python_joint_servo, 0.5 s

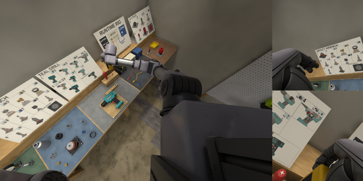R joints 7 52 92 26 -68 43, 500 -627 1111, 3 -3 -100, 78 -62 5, 35, tips 6 23 123, 23 71 125, 5 75 126, -14 78 122, -32 66 109. L joints 83 -23 67 162 115 -170, 621 -50 1498, 0 0 -100, -100 0 0, 96, tips 15 12 123, 26 -105 124, 5 -106 125, -16 -106 122, -40 -102 103. Torso joints 789. Base. Head -83 62. Camera 168 -63 1723, 6 -46 -89, -99 -12 0
right.servo_j([0.128, 0.912, 1.602, 0.454, -1.195, 0.754])
right.gripper.move(0.035)
right.move_thumb(0.006, 0.023, 0.123)
right.move_index(0.023, 0.071, 0.125)
right.move_middle(0.005, 0.075, 0.126)
right.move_ring(-0.014, 0.078, 0.122)
right.move_little(-0.032, 0.066, 0.109)
left.servo_j([1.456, -0.410, 1.165, 2.834, 1.999, -2.968])
left.gripper.move(0.096)
left.move_thumb(0.015, 0.012, 0.123)
left.move_index(0.026, -0.105, 0.124)
left.move_middle(0.005, -0.106, 0.125)
left.move_ring(-0.016, -0.106, 0.122)
left.move_little(-0.040, -0.102, 0.103)
torso.move(0.789)
base.move(0.000, 0.000, 0.000)
head.move(-1.449, 1.088)

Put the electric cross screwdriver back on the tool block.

right.servo_j([0.233, 0.859, 1.452, 0.415, -1.165, 0.672])
right.gripper.move(0.020)
right.move_thumb(0.016, 0.065, 0.105)
right.move_index(0.021, 0.047, 0.117)
right.move_middle(0.005, 0.058, 0.121)
right.move_ring(-0.013, 0.071, 0.121)
left.servo_j([1.457, -0.409, 1.163, 2.836, 1.998, -2.967])
